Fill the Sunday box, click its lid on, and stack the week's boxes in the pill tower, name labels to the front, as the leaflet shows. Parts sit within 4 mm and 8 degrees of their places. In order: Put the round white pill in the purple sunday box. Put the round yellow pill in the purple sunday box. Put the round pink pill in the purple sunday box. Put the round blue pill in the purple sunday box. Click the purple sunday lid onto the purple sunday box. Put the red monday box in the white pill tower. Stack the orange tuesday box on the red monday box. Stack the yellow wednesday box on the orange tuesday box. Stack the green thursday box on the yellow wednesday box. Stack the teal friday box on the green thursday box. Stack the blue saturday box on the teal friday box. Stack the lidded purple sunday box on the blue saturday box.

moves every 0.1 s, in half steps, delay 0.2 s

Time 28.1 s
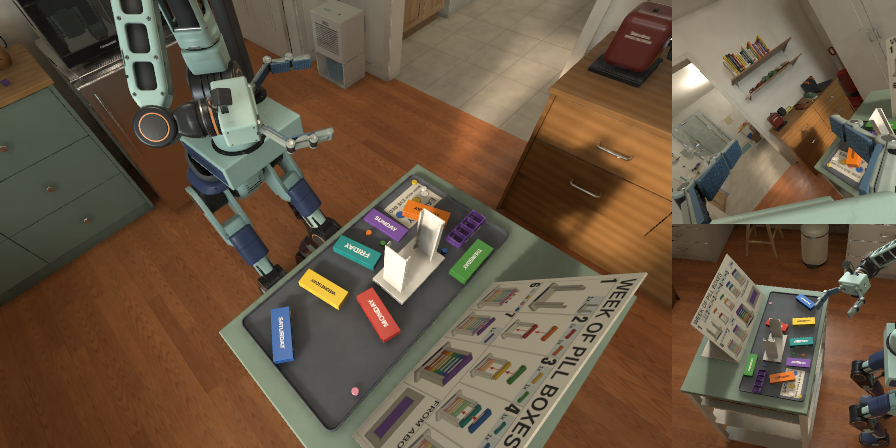C555 R485594386594508532526539412138e420524423

hold
R501502503
R502506508499494502500
R504512519495486504500
R505520532494478505500
R503528548491468506500
R500534560487458508500
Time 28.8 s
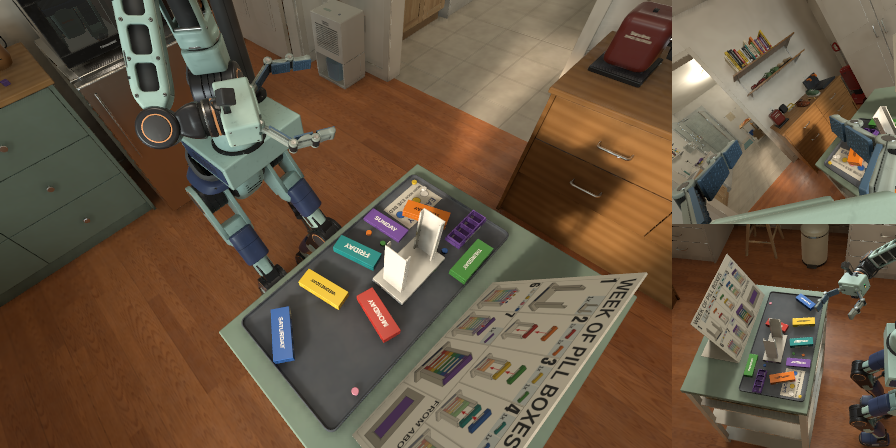C555 R485596388593510536530538412138e420524422

R490540571484448509500
R480544576483440508500
R468548578484432506500
R456550574483424503500
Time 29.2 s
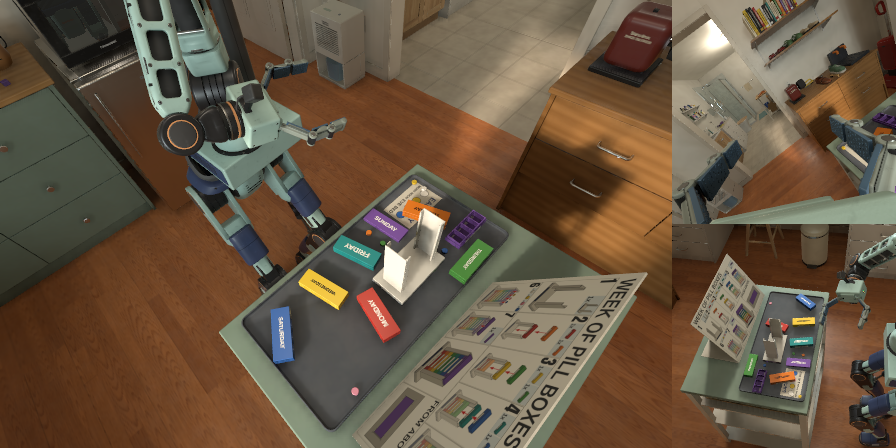C555 R484604403573520565558532425138e424525415

R441550564481416499500
R430550549483408496500
R422548529486402493500
R422546505488398489500
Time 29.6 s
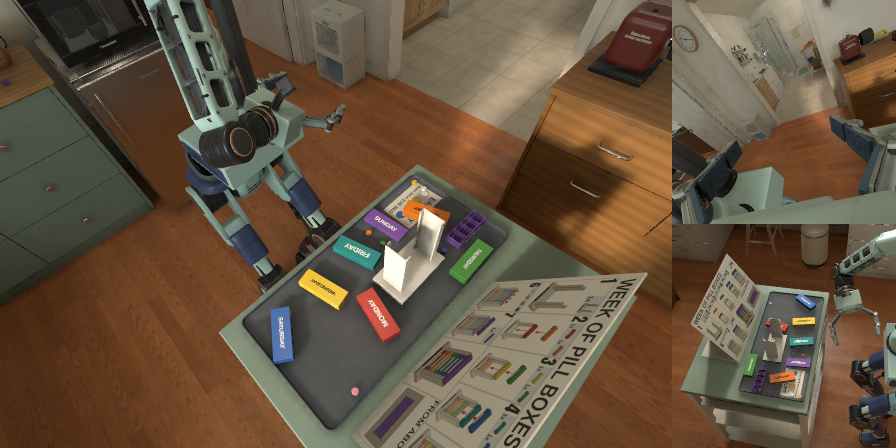C555 R475613416533530590588525459138e429527408

R426544481492394487500
R441544455496390485500
R464542432499390484500
R492542417501390484500e566532475
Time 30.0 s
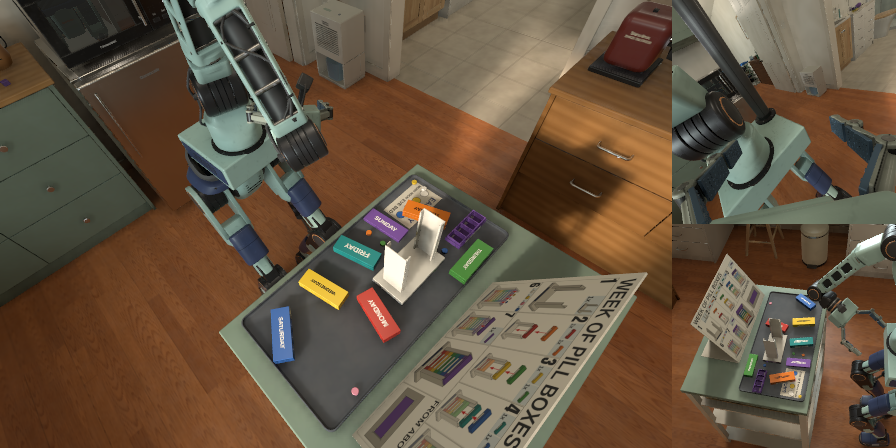C555 R458623418466538586594516531138e440531398

R522542408506388485500e570536480
R554542406507390486500e573538489
R586540413509392487500e573540499
R612536429509398487500e570538507
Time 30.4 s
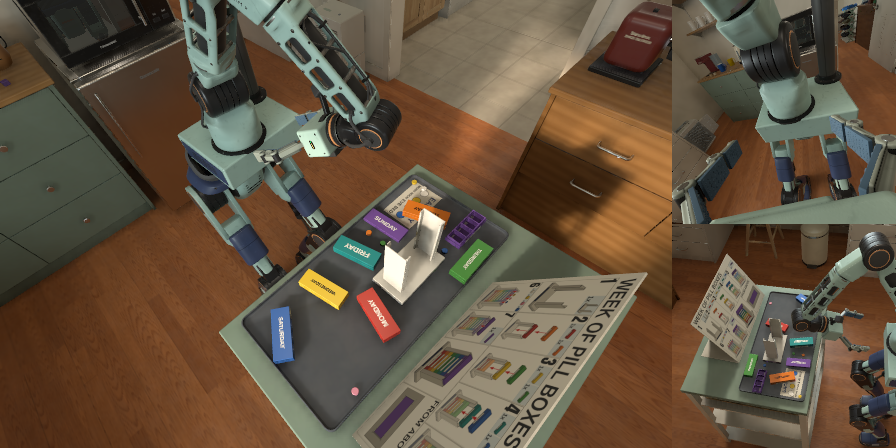C555 R456632401418544537543505590138e454538392

R630532448510404490500e567538512
R646530467508408491500e565540518
R653526486506414492500e560540522
R651520506504420491500e553536525
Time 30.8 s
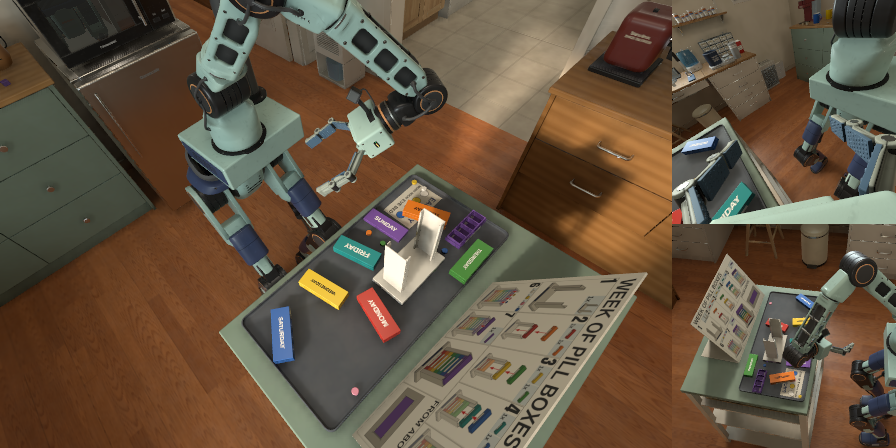C555 R479640385418551475468496595138e470547393

R644514524503428492500e548532526
R636510535503436492500e543532525
R620508541500444493500e536530525
R603504544500452493500e530526523
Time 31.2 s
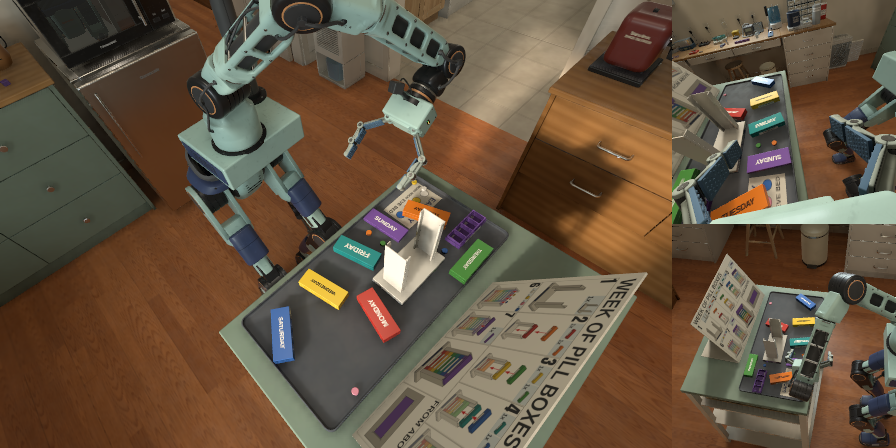C555 R511645386448556436421495560138e483556397

R587500543499460494500e524520521
R572498540501466496500e521516519
R555498533501474496500e515514513
R536498522499484497500e509508508
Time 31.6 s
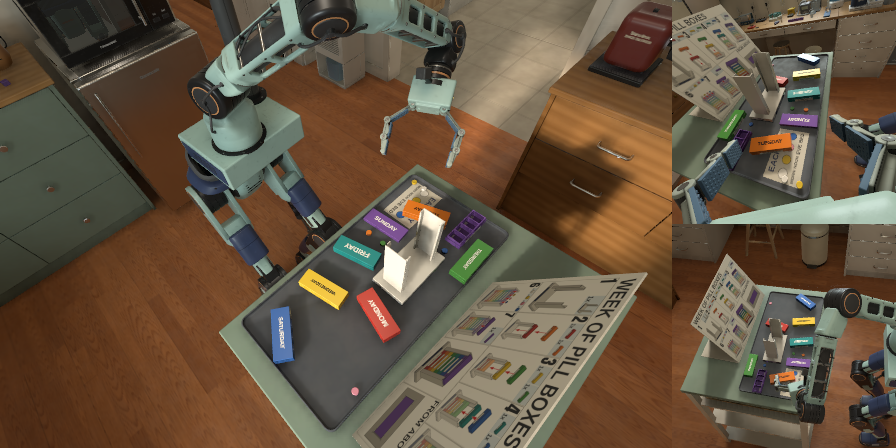C555 R535646395476558422404498528138e490563403

R518500512499490497500e505504506
R508500506
hold
hold
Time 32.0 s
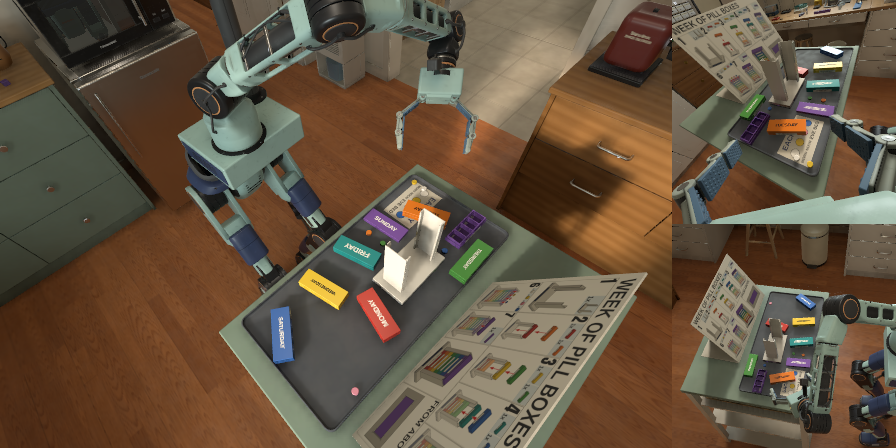C555 R544646401488559420401500514138e493565405

hold
R497508501500502500460
R496520502500504500460e507504515
R495542507500508500460e514508529
R493556510500512500460e521514541
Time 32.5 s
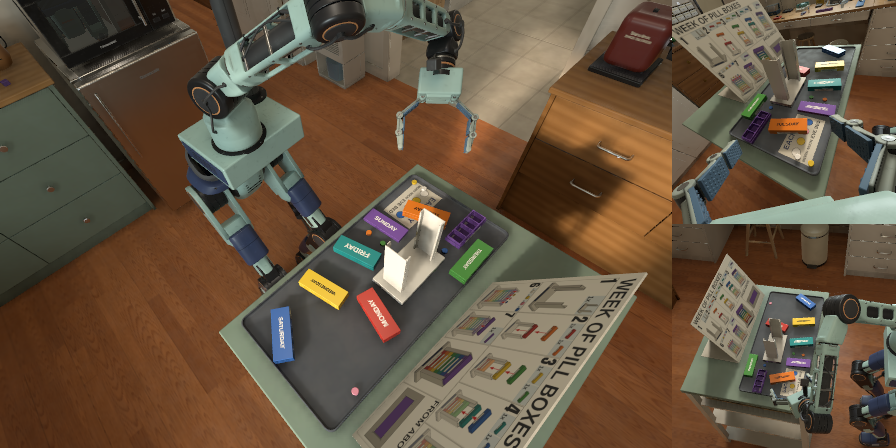C555 R544646401488559420401500515138e493565405

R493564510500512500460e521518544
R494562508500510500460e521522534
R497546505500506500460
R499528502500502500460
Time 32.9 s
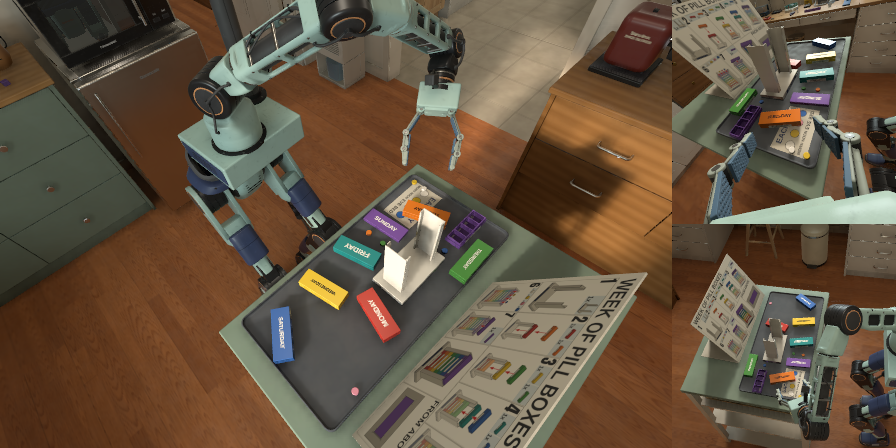C555 R542657402482558421403500522090e497568413

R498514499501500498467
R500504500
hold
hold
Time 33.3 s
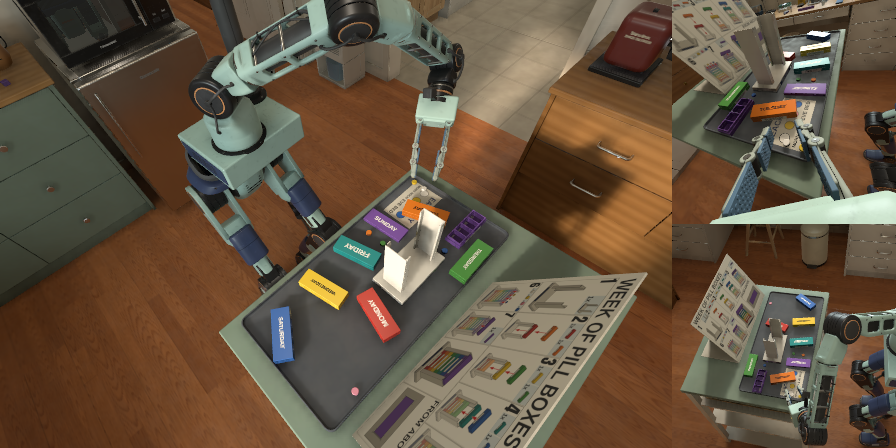C555 R542665403480558421403500525028e499572415

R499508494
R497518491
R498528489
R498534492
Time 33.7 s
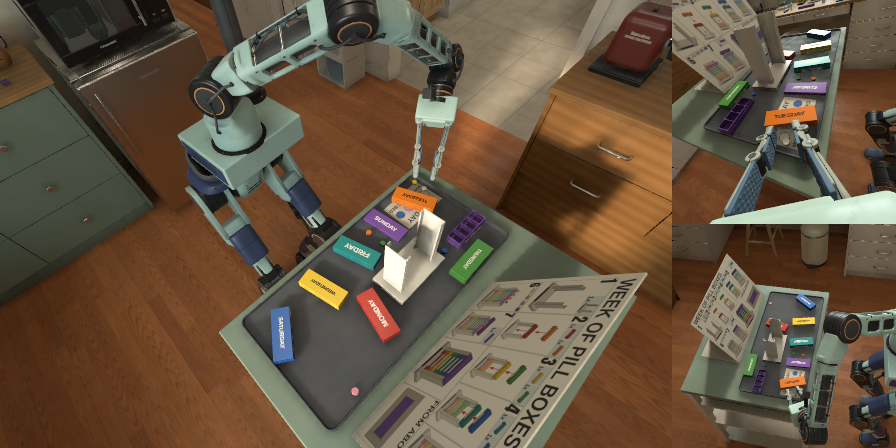C555 R542665403480558421403500525028e499572415

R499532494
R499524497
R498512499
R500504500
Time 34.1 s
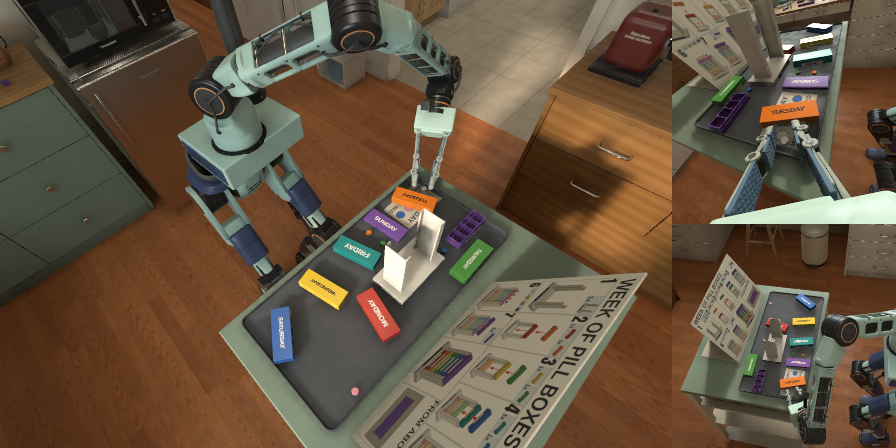C555 R541672401479558421403500525028e501575414

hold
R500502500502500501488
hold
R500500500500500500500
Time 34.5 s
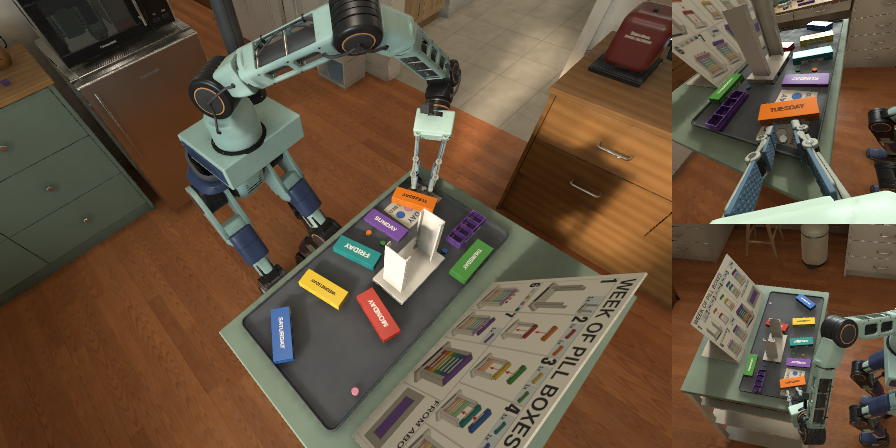C555 R541673401480558421403500525028e502576414

hold
hold
R500500500500500500492
hold
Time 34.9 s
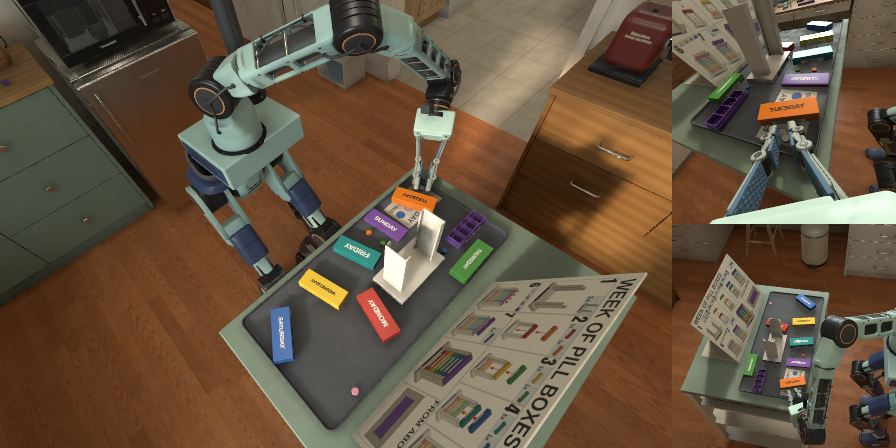C555 R541673401479558422403500525016e502576414

hold
hold
hold
hold
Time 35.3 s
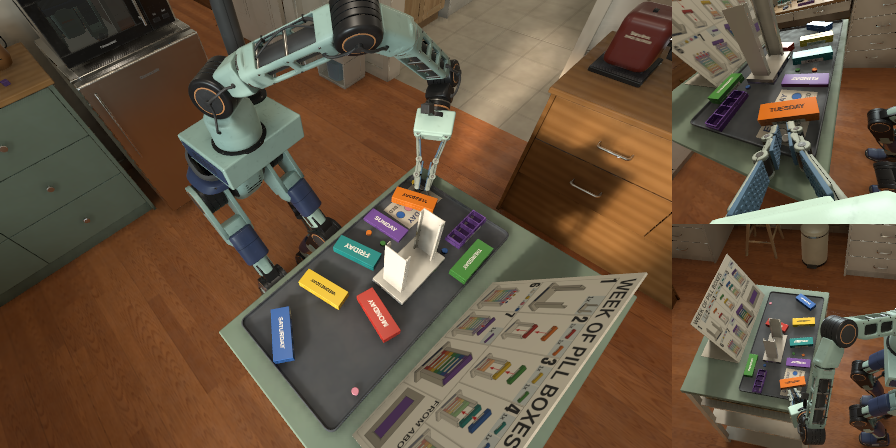C555 R541673401479558422403500525013e502576414

R500488500
R501474496500496500500
R506464477504486501500
R514464454510474500500e460446456
R525468425513456499500e439432437
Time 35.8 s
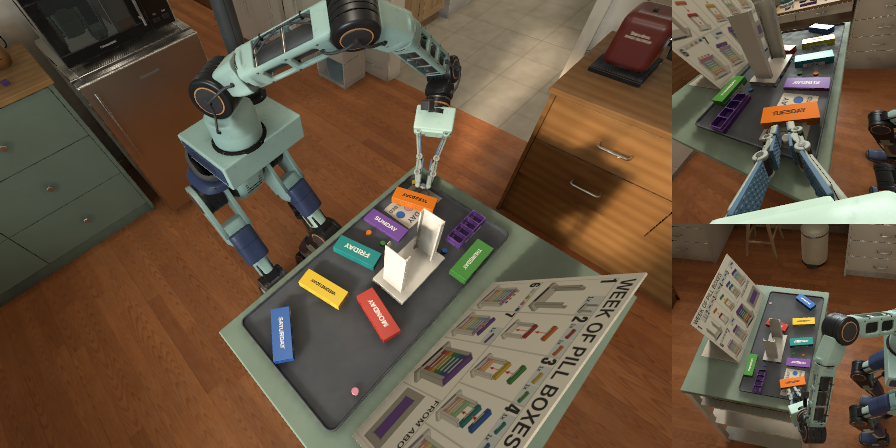C555 R541670400481559421403499523013e500574414

R532474403511442498500e422424430
R535482393506434499500e415430432
R535490396499434497500e421446438
R534502397493436495500
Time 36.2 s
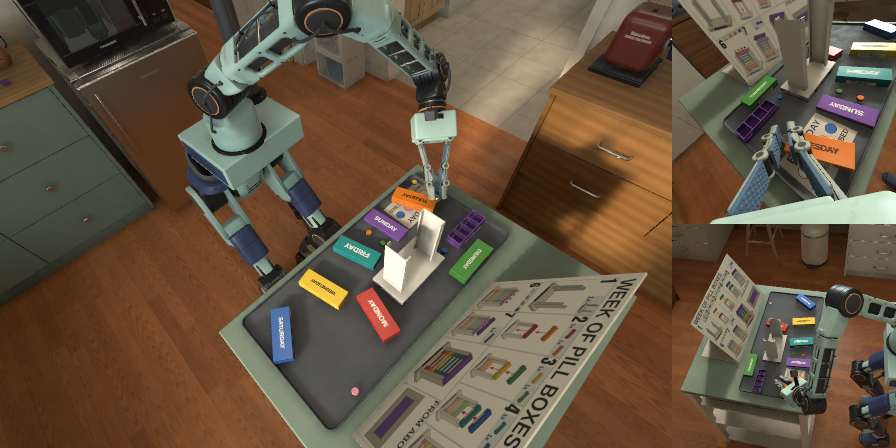C555 R547663383509565424401500488013e488560402

R528510410489442495500
R517520439491460496500
R510522468494478498500
R505514489497492498500
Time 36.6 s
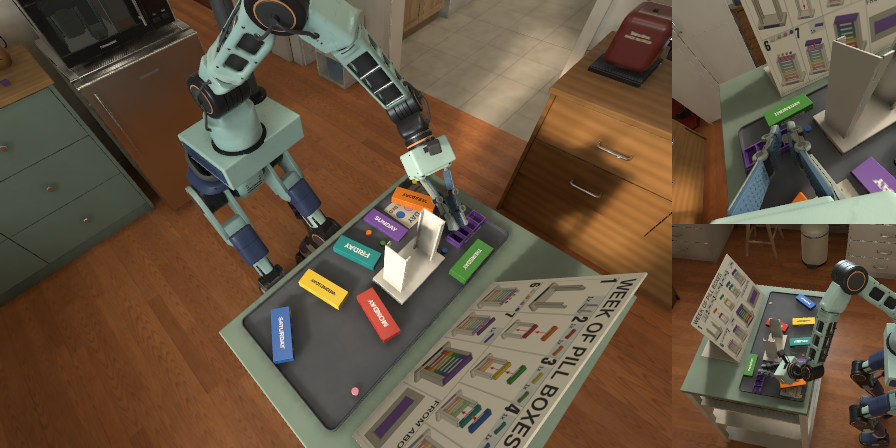C555 R553664363542560433415500447013e475552391

hold
R500502500
hold
hold
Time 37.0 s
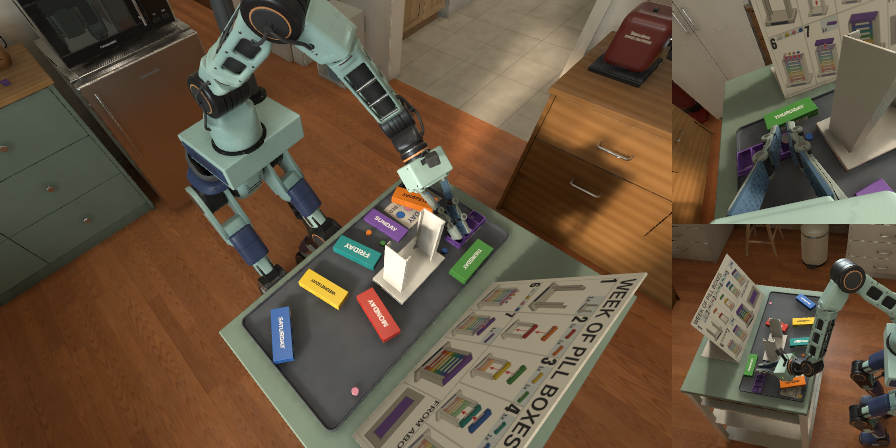C555 R554667361547559434419500441013e474554387

R502504501
R503510502
hold
R500504500498498499510
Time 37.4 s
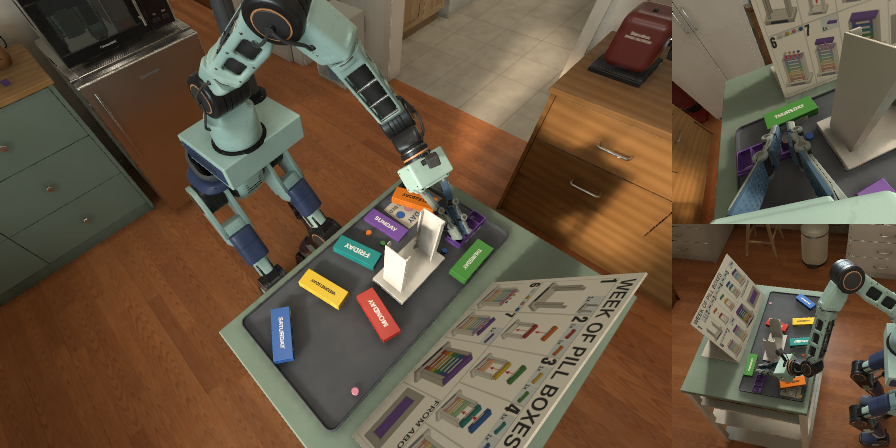C555 R555668361547559434419500442013e474554387

R500500500498498499505
hold
R500500500
R500498500
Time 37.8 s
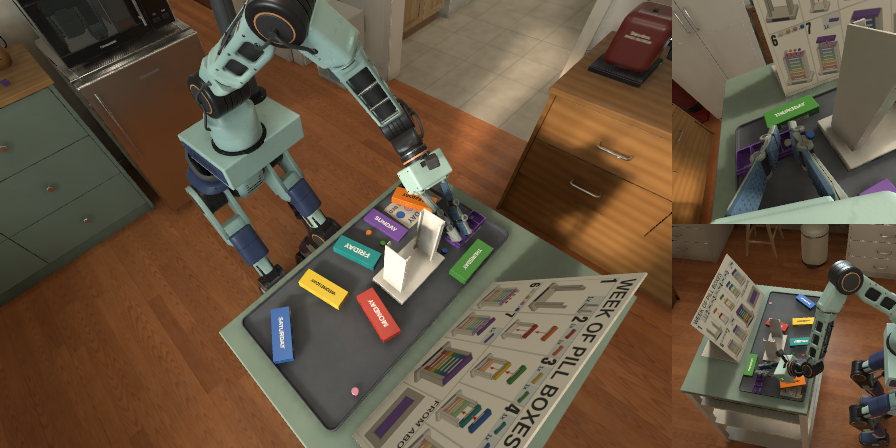C555 R555669361548558434419500441018e475555387

R500490500
R498482506502502501500
R490480525503508502500
R485484550503514502526
R476492578503522502500e522498535
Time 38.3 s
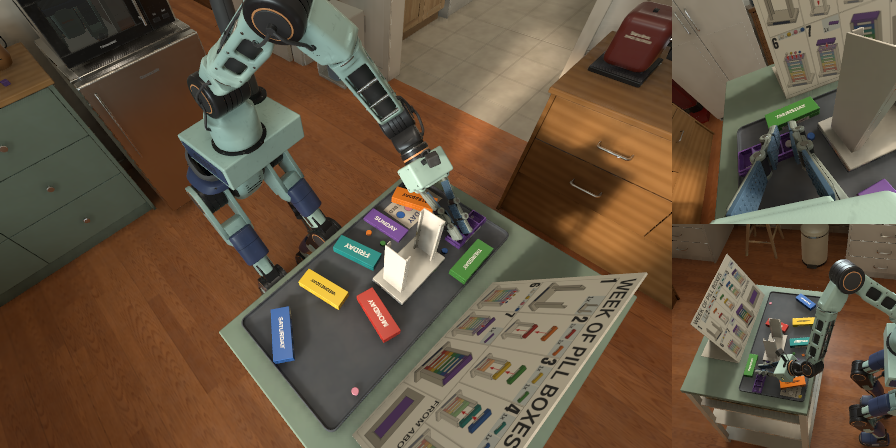C555 R555667361548558434419500441018e474554388

R469498598505528503500e533506540
R466502606505530503500e540512547
R467502608503530502500e544518552
R465500612502532501500e546522556
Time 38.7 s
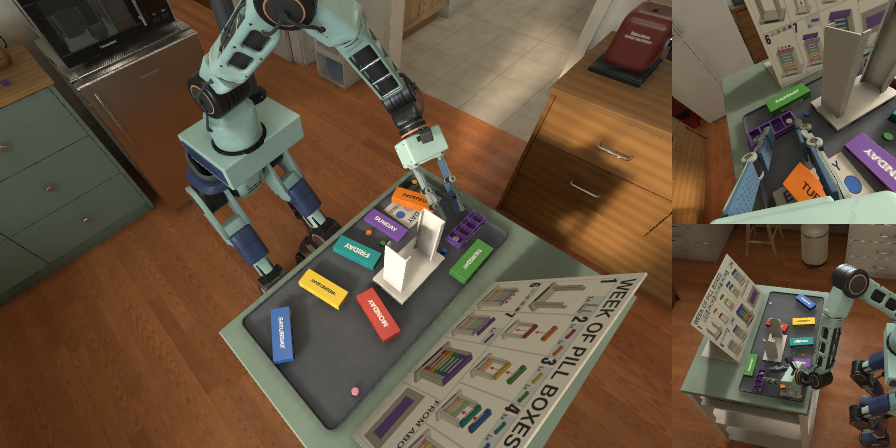C555 R550664376537561430411500454043e478552395

R464500609500532500500e547528559
R468502604499530502500e546532561
R470506593499526502500e544534557
R478512567497520501500e534530543
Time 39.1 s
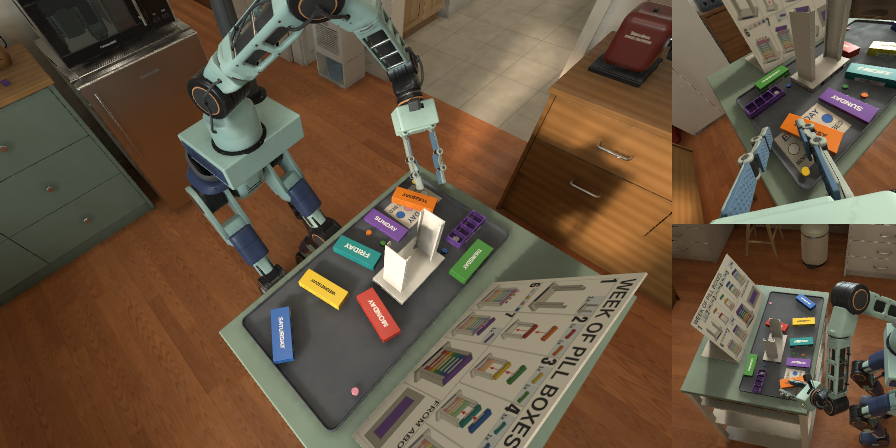C555 R542664399520562425403501474044e487556407

R487514537498512499500e524526526
R495512514
hold
hold
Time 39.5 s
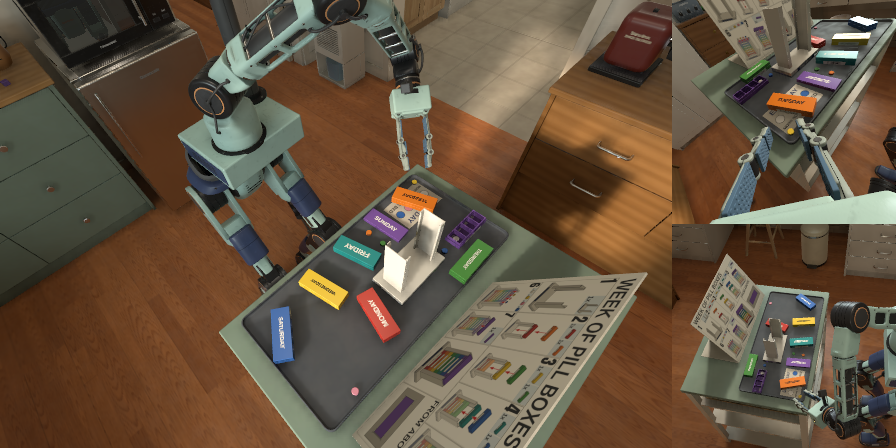C555 R537666414509561421401500489044e494563416

hold
R510506500
R518512498
R525518495
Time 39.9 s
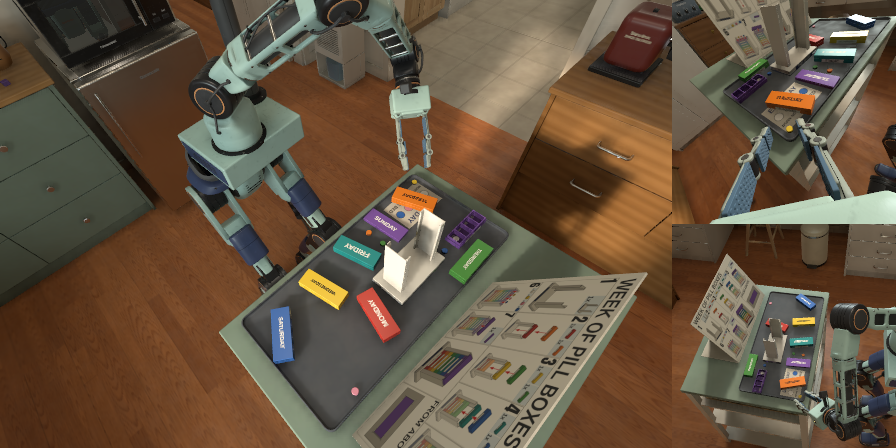C555 R537666414509561422401500489044e494563416

R522520493
R514518490
R506514487500500500500
R502512487
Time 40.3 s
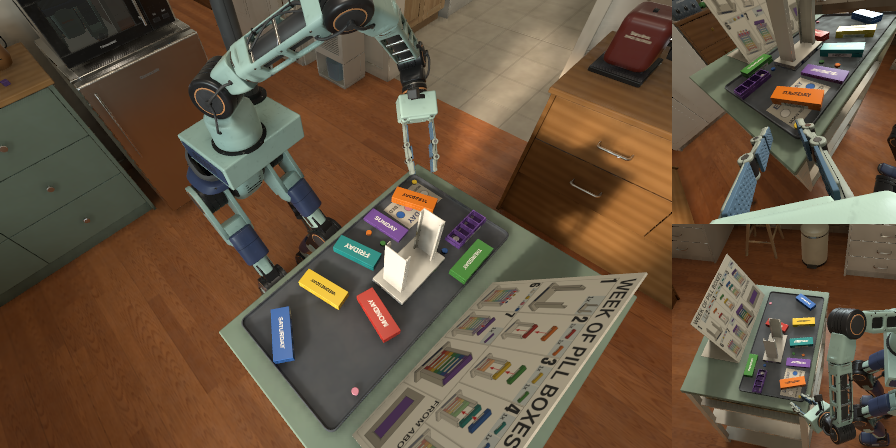C555 R542670413508561422401500490044e497567417

R500510486
R501506484
R502504479
R502502479
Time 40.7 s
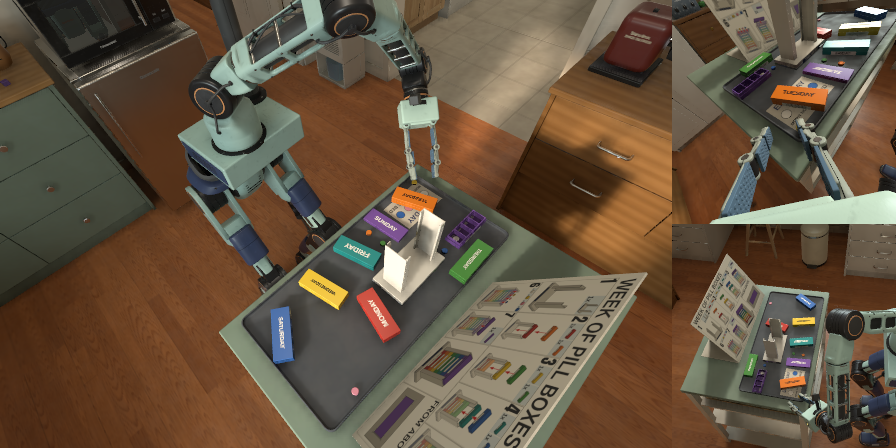C555 R542672410508561421401500490044e498568416

R501500484
hold
R501500498
hold
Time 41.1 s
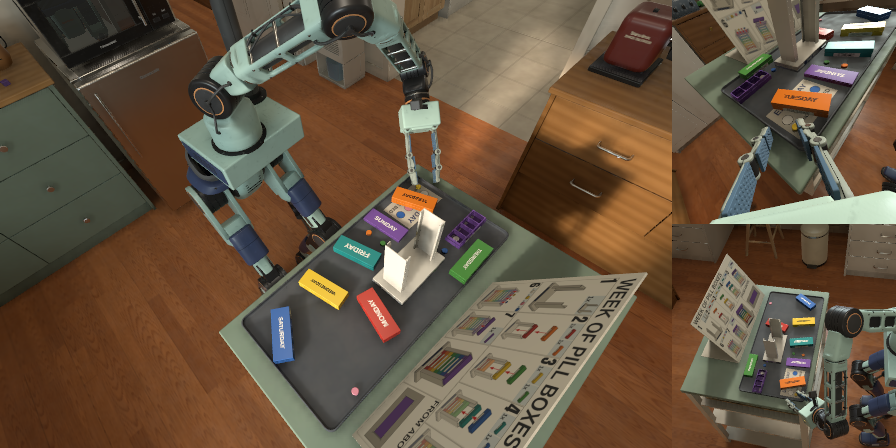C555 R543673406508561422401500490044e497568414

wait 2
R499496502
R499492502
R499484502500502500500
R496480499500506500500
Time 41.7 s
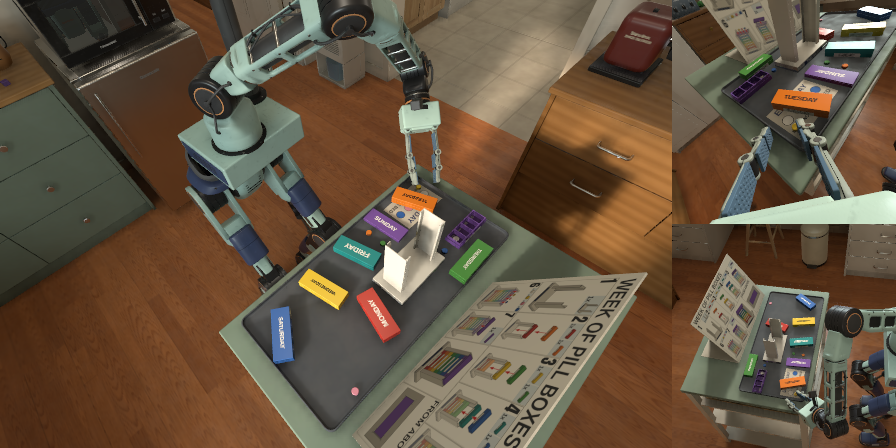C555 R543673407508561422401500490044e497568414

R483478496497518501500
R472478491497530501478
R474484492497530501500e507510497
R482490495496522499500
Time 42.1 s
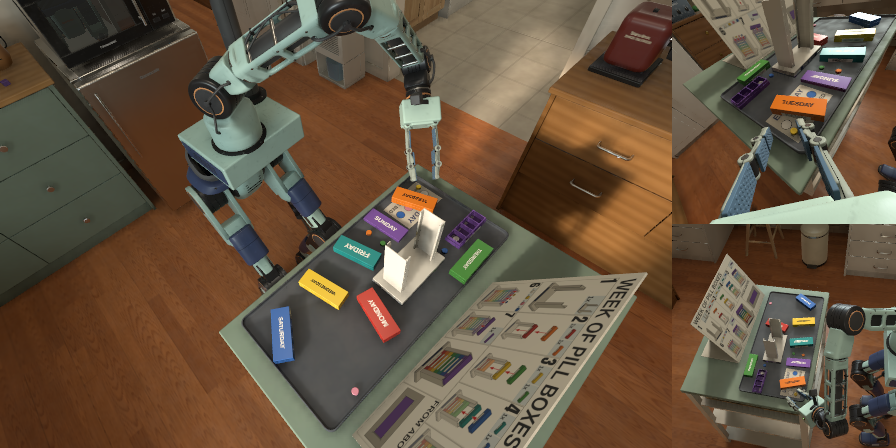C555 R541669406503561421400500496044e496566414

R489496498496512499500
hold
hold
hold
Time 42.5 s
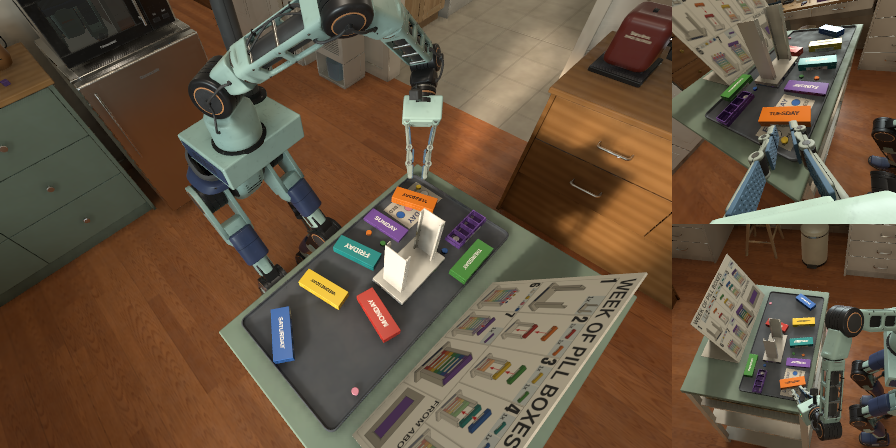C555 R537666405490559420401500512022e497567414

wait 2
R503506495500500500506
R505514489
R507524486
R506530487
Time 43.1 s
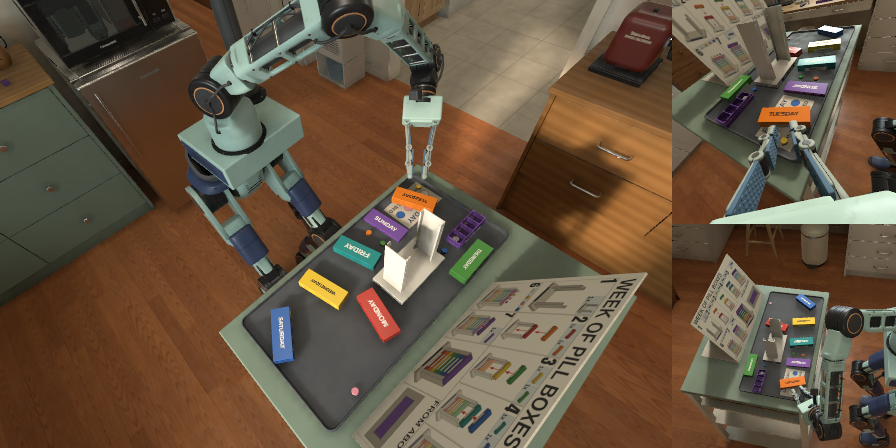C555 R537666405490559420401500513023e497568414

R503528492
R499520497
R500510500500498500500
hold
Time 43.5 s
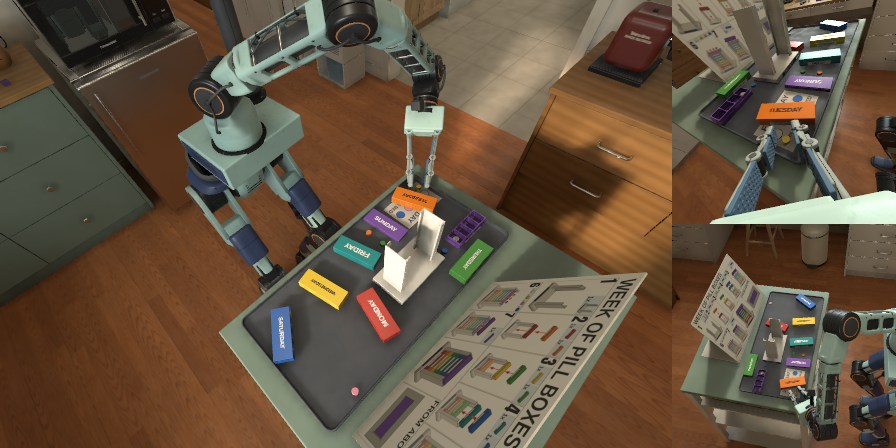C555 R538672402490559420401500513028e499571413

hold
R500504500502500501488
hold
hold
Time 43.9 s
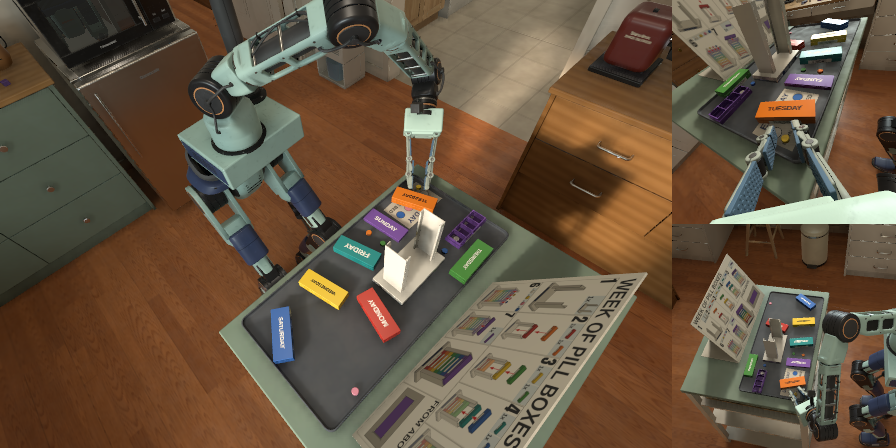C555 R538673402490558419401500512028e499572413

R503502499
R503502499501500498492
hold
hold
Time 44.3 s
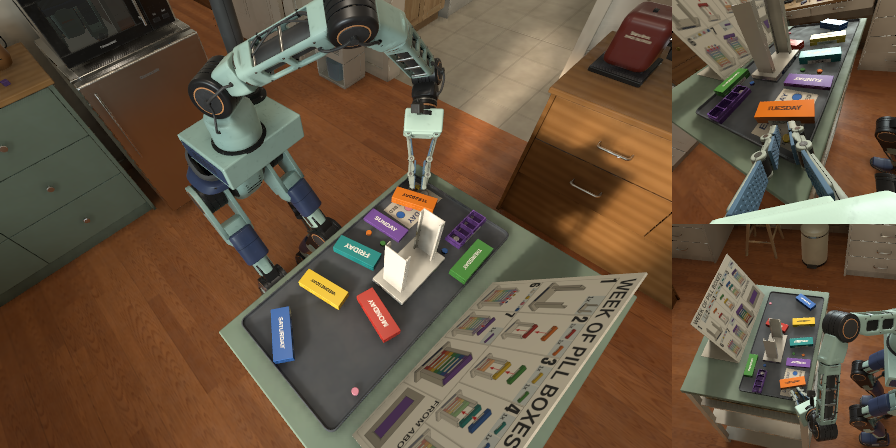C555 R538673402489559420401499512014e499572413

hold
hold
hold
R500490500
R501478498500498500500
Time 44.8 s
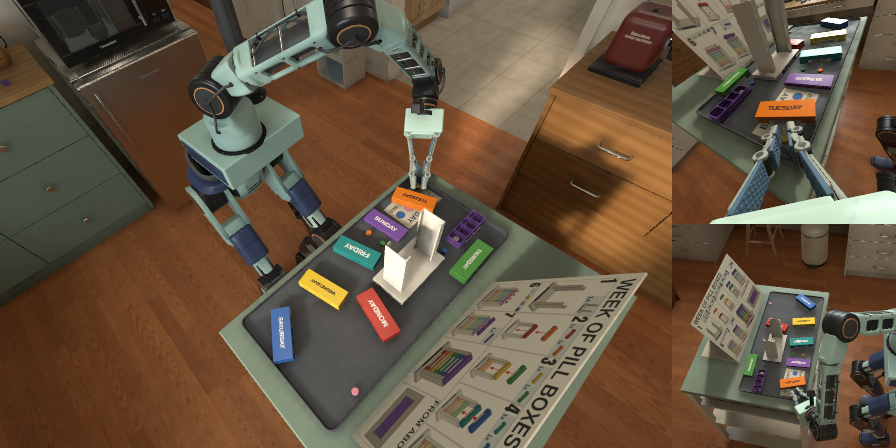C555 R538673402490559420401500512013e499572413

R507468486503490499500
R516466470506480502500e467460467
R523470453511470502500
R532476442512462501500
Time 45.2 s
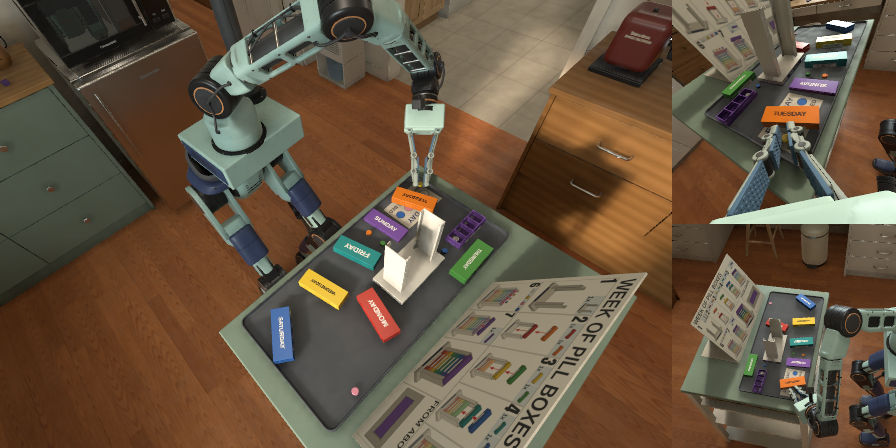C555 R540668400494560420400500507012e497568412

R540480428510452500500
R545486420506444499500
R547492414499438497500e433460442
R547498414496438495500e437472440
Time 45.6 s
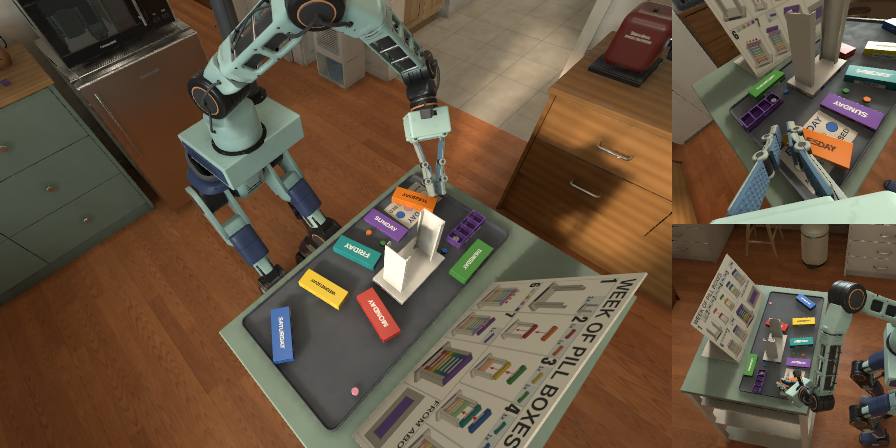C555 R547664387517566427403499476013e486557402

R543506420492444494500e451488444
R538512431490452493500
R525518457492468494500
R510520478495482497500
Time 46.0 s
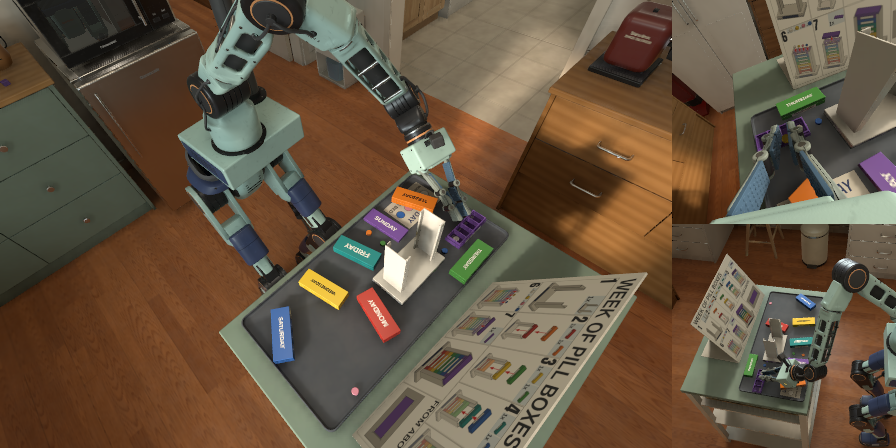C555 R558664368551561440424500435013e472552388

R505514493
hold
hold
R500500500
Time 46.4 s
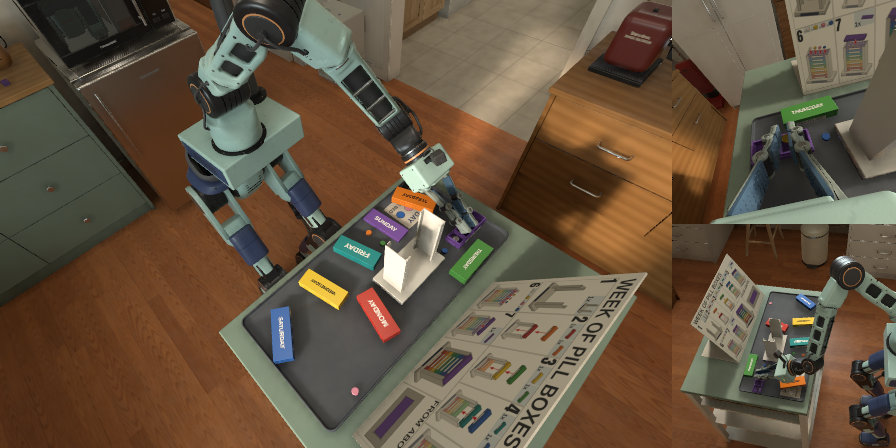C555 R559667365557559443430500429013e472554385

hold
R500504500
R499506502
R499504502498500499500
R499500502498500499510
R500500500500500500505
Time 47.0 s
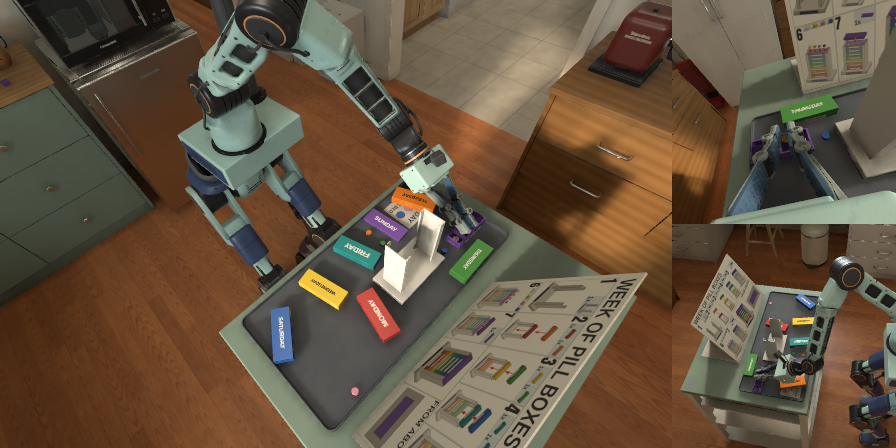C555 R559668365557559443429500429013e472555384

hold
hold
R500496500
R500486500
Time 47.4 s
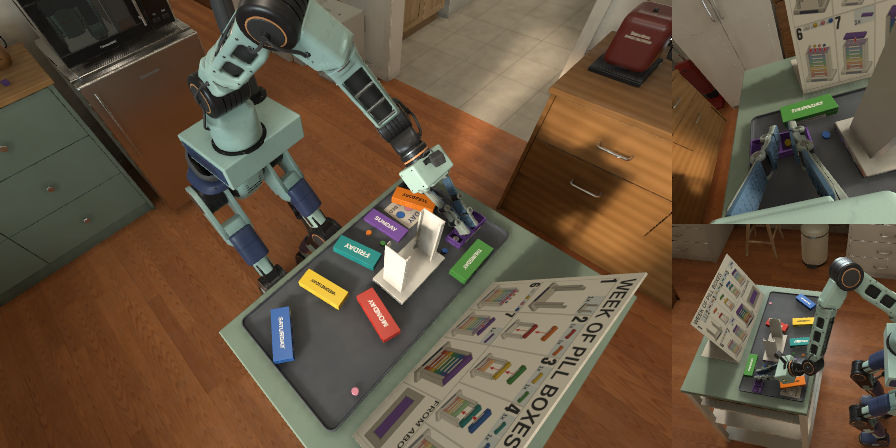C555 R559668365557559443429500429018e472555384

R500470500
R499442502
R499418502500500500504
R499400502
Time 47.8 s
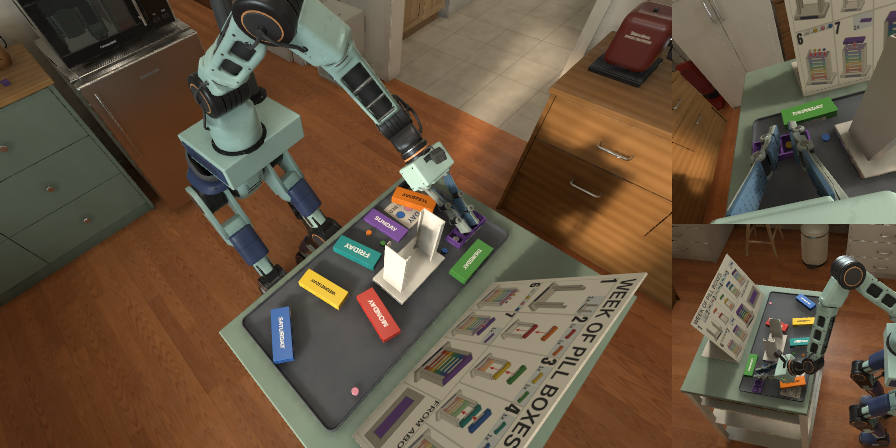C555 R559665365557559443429500429018e471553386

R498394499
R494392491e433444548
R486396481500504500500
R468414461502508501500
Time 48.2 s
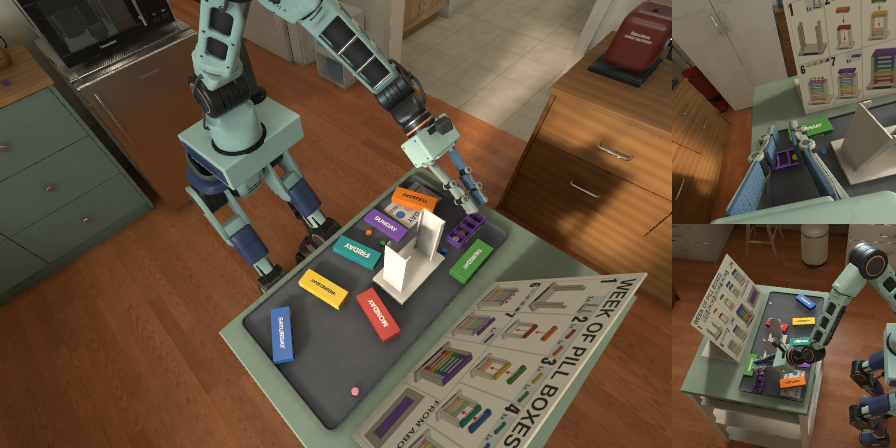C555 R559645365557559443430500429022e459539396

R452436443502512501500
R438462421500514500500
R434486416500516500500
R429498413500518500500
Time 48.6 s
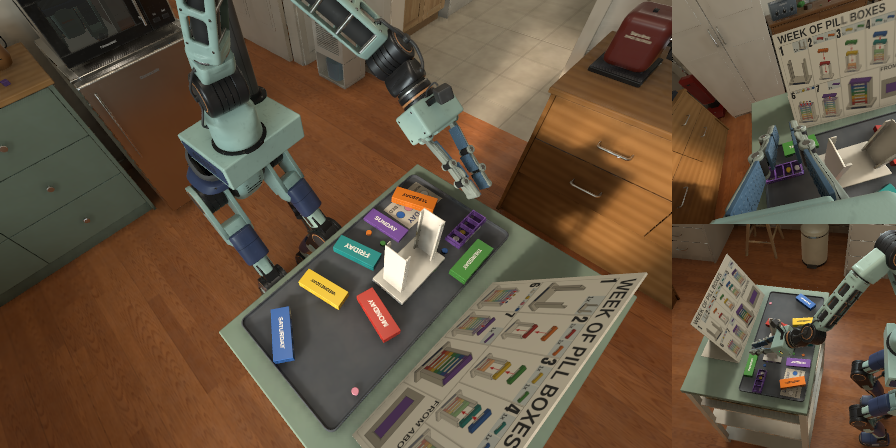C555 R552626357554559440426500433022e445530405

R428500414499516502500
R429500413499516502500
R429502413497516501500
R431510416498516499500
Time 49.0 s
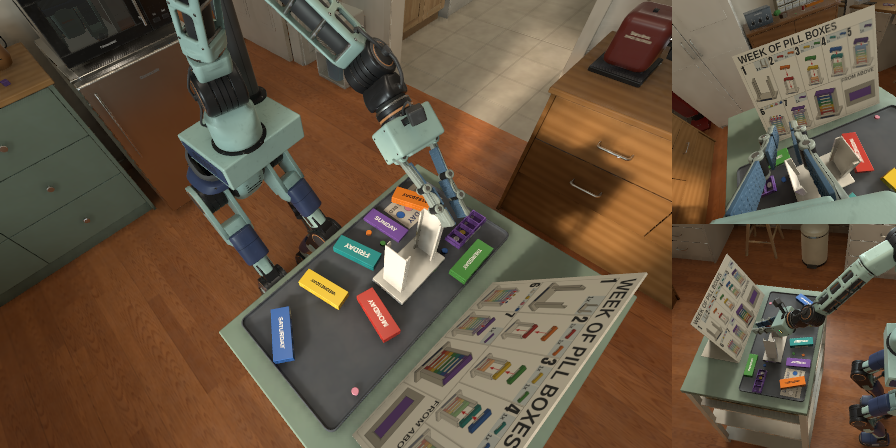C555 R538624339547560435419500442022e439528407

R431518416498516499500
R433532418497516501500e496514456
R435544421496516499500e498520443
R442558429497514498500
